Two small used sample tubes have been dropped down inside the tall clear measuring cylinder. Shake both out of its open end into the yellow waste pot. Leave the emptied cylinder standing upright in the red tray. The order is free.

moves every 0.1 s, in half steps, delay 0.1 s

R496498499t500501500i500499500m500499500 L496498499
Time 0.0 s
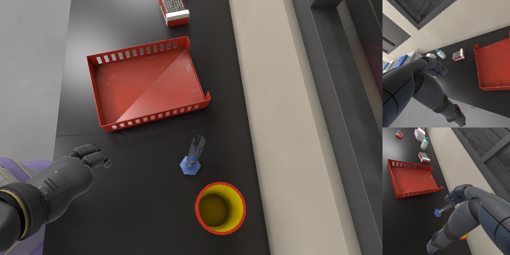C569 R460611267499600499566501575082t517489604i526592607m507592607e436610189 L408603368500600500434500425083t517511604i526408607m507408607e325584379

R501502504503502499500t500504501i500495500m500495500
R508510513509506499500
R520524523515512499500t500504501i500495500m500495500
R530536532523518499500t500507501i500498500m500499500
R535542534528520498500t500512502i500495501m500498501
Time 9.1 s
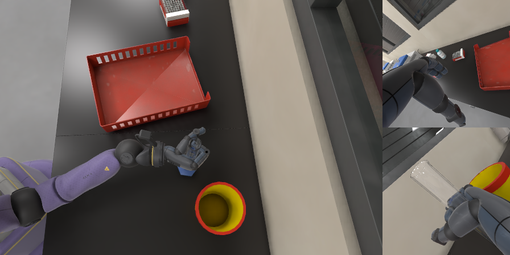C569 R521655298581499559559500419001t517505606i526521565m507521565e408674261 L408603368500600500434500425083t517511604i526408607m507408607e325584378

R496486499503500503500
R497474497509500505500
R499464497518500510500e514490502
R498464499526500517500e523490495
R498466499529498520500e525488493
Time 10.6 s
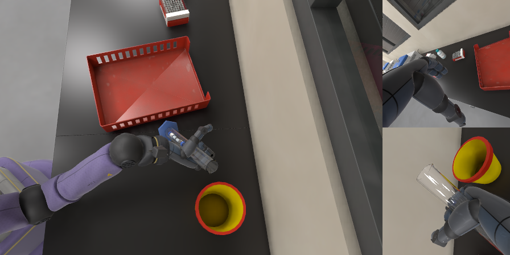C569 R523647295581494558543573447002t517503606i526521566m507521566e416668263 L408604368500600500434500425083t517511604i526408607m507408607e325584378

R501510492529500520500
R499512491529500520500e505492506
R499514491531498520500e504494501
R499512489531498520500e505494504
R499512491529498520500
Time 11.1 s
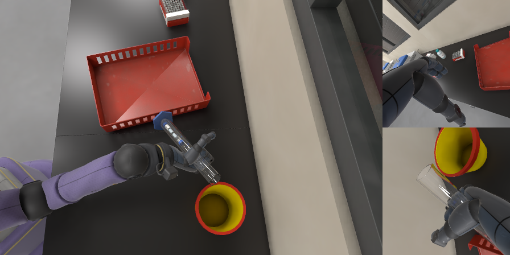C569 R523651293582493557529590469002t517503606i526521566m507521566e416667264 L408603368500600500434500425083t517511604i526408607m507408607e325584378

R499512491528500517500
R499508491525500514500
R496504492515500511500
R497500495508500507500
R497498497505500504500
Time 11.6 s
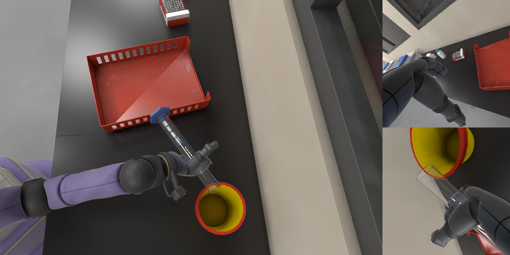C569 R523654291583492555517598489002t517503606i526521566m507521566e417666265 L408603368500600500434500425083t517511604i526408607m507408607e325584378

hold
hold
hold
R499494496505500504500
R502490492512500508500
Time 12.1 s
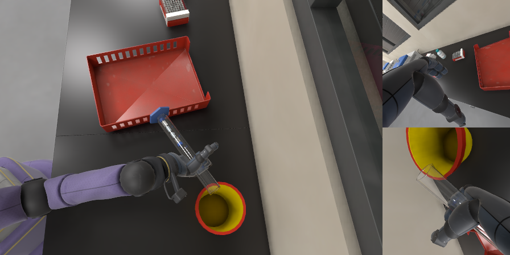C569 R524654290583492555514599493002t517503606i526521566m507521566e417666265 L408603368500600500434500425083t517511604i526408607m507408607e325584378

R506486487521500513500
R507486483526498517500
R507486485528498517500
R504486489528500517500
R503488490527500519500
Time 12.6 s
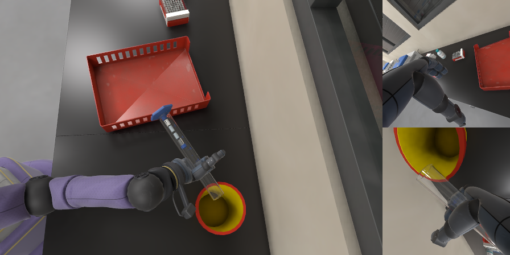C569 R526651287584491553501599514003t517503606i526521566m507521566e421662267 L408603368500600500434500425083t517511604i526408607m507408607e325584378

R503488490527500519500e519482500
R504486489527500519500
R504486489526500517500
R498484499521500513500
R492486504515500511500
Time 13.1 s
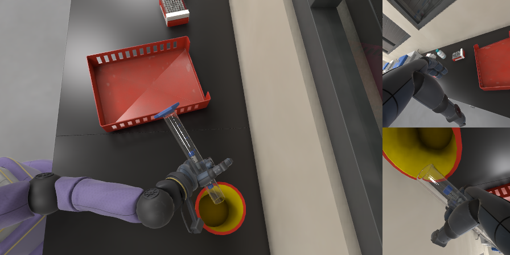C569 R527649285586493551485591538002t517503606i526521566m507521566e426657267 L408604368500600500434500425083t517511604i526408607m507408607e325584378

R500494494512500508500
R508504482509500505500
R502496492505500504500
R491484508503500503500
R495492503
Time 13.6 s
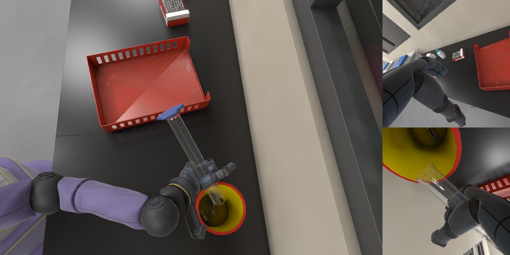C569 R528648284586493551481588544002t517503606i526521566m507521566e427655268 L408603368500600500434500425083t517511604i526408607m507408607e325584378

R504504487502500501500
R507506483
hold
hold
hold
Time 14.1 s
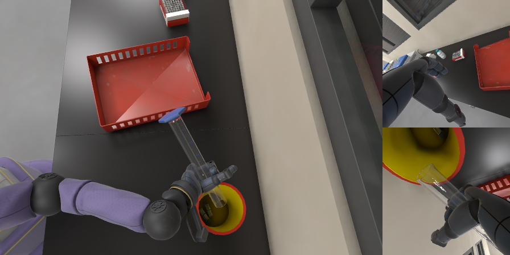C569 R529650282586493550481588544002t517503606i526521566m507521566e428655266 L408604368500600500434500425083t517511604i526408607m507408607e325584378

R496496501
hold
R496496501
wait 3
R494494505495498496500
R491490510490498491500
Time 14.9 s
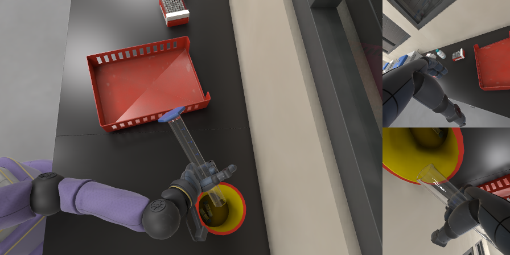C569 R529649283586492551482588543002t517503606i526521566m507521566e428656266 L408603368500600500434500425083t517511604i526408607m507408607e325584378

R486488517484498484500
R486490525477498480500
R487492529474498477500
R485494533472498474500
R486498538472496474500
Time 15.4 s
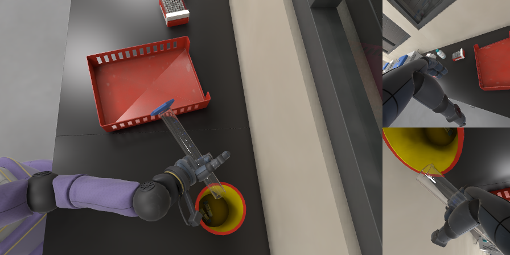C569 R526648290583487555499597523002t517503606i526521566m507521566e422660268 L408604368500600500434500425083t517511604i526408607m507408607e325584378

R485498541474496475500
R484500543474498477500
R484502545474498477500e479516502
R480502548474498475500
R478502550474498475500
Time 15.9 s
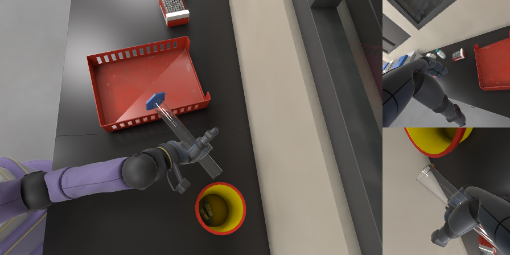C569 R522649304577483562524597496002t517503606i526521566m507521566e416664269 L408604368500600500434500425083t517511604i526408607m507408607e325584378

R475500553474496477500
R472500556474496477500
R469496557472498474500
R465494558474498475500
R461494557474498477500e481508507
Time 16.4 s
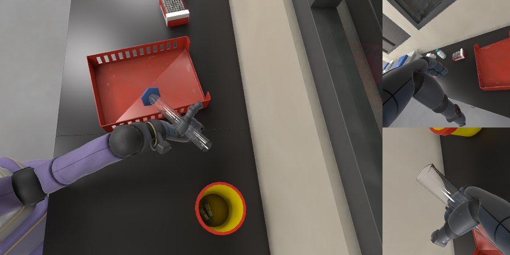C569 R515650318571483568544586476002t517503606i526521566m507521566e409667273 L408603368500600500434500425083t517511604i526408607m507408607e325584378

R459494558474498477500e490510493
R457490558474496477500e494508494
R454488559474496477500e495506496
R450486560474496475500e491502503
R448484557474498475500e492500504
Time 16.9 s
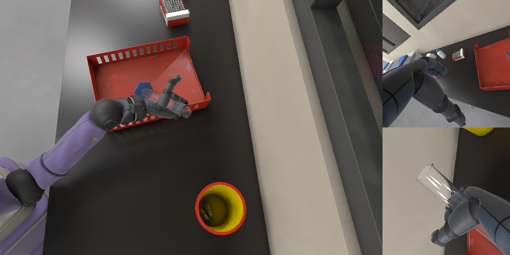C569 R502648336564485575565563457002t517503606i526521566m507521566e405670272 L408603368500600500434500425083t517511604i526408607m507408607e325584378

R445484556474498475500e497500503
R445484554472496476500e496498507
R445484554472496476500e495496509
R444482551474496475500e505494504
R446484546474498475500e507496504
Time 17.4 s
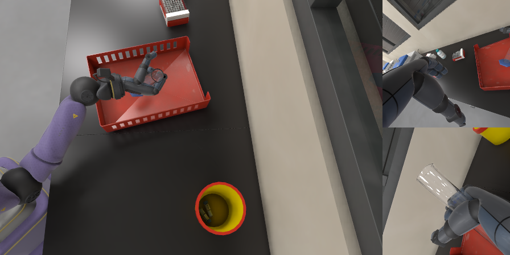C569 R487644351559491580578534447002t517503606i526521566m507521566e404670273 L408603368500600500434500425083t517511604i526408607m507408607e325584378

R449486543472498476500e499496508
R450490539472496476500
R453490536474496475500
R462496528476498478500
R467500523477498480500
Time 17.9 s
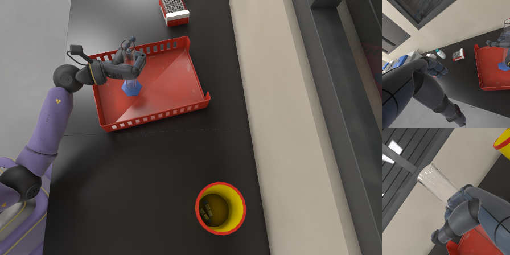C569 R476643360556497583583505444002t517503606i526521566m507521566e403669274 L408603368500600500434500425083t517511604i526408607m507408607e325584378

R474506517482498484500
R480510510488498490500
R487514507495498496500
R493514502
R496506501498500499500
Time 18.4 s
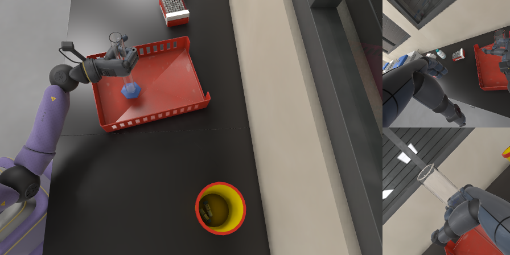C569 R472647363555501584583493445002t517503606i526521566m507521566e402670274 L408603368500600500434500425083t517511604i526408607m507408607e325584378

R498498499
hold
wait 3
R501496496
hold
hold
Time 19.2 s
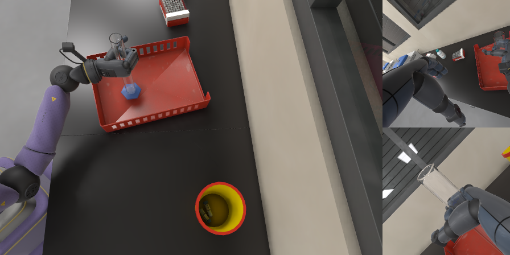C569 R472647363555501584583492445002t517503606i526521566m507521566e402670274 L408604368500600500434500425083t517511604i526408607m507408607e325584378

hold
R497500497
R497504495502500501500
R499506496
R499506497
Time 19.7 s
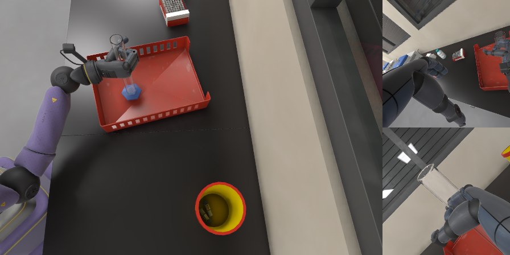C569 R472648362555500584583493445002t517503606i526521566m507521566e402670273 L408604368500600500434500425083t517511604i526408607m507408607e325584378

R499506497
R499508497
R499508497
R498506499
R498506499
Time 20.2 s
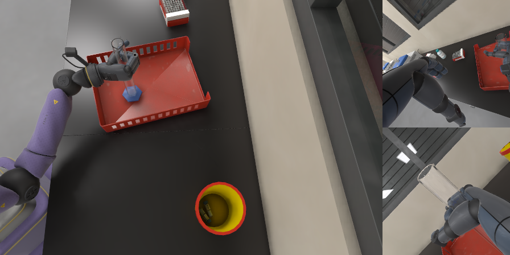C569 R472651362555500584583493445002t517503606i526521566m507521566e402671273 L408603368500600500434500425083t517511604i526408607m507408607e325584378

R498506499502500501500
R499508497
R496508499
R498496499
hold
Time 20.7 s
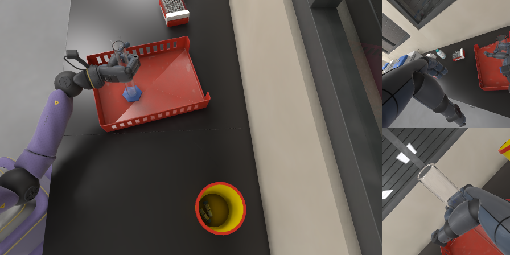C569 R472652362555500584583493445002t517503606i526521566m507521566e402671273 L408603368500600500434500425083t517511604i526408607m507408607e325584378

R499496497
hold
hold
hold
R497496497i500501500m500499498
R495496494t500501500i500501500m500500499
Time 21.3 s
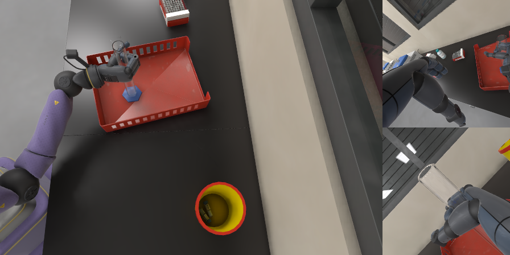C569 R472652362555500584583493445002t517503606i526521566m507521566e402671272 L408604368500600500434500425083t517511604i526408607m507408607e325584378

Rt500499500m500501500
Rt500497500i500502501m500502501
Rt500495500i500503502m500503502
R497498497t500490499i500525527m500525527
R495498494t500488498i500562538m500561538
